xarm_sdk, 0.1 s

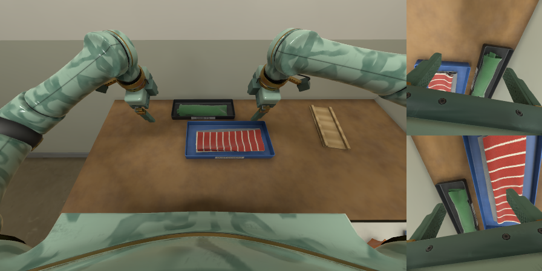R 491 -176 196, 26 4 -97, -97 -2 -26, 101. L 487 179 195, 26 -4 -97, 97 0 26, 103. Base. Head 0 58. Camera 141 0 545, 53 0 -85, 0 -100 0
right.set_servo_cartesian([491.1, -175.5, 196.0, -165.0, 1.8, -88.6])
right.set_gripper_position(779)
left.set_servo_cartesian([486.6, 179.0, 194.9, 165.0, 2.4, 89.3])
left.set_gripper_position(798)
base.move(0.0, 0.0, 0.0)
head.move(0.1, 58.0)

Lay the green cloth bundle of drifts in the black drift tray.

right.set_servo_cartesian([460.8, -204.6, 207.5, -165.5, 1.9, -88.7])
right.set_gripper_position(810)
left.set_servo_cartesian([457.2, 209.0, 206.4, 165.6, 2.3, 89.3])
base.move(0.1, 0.0, 0.0)
head.move(0.2, 58.0)
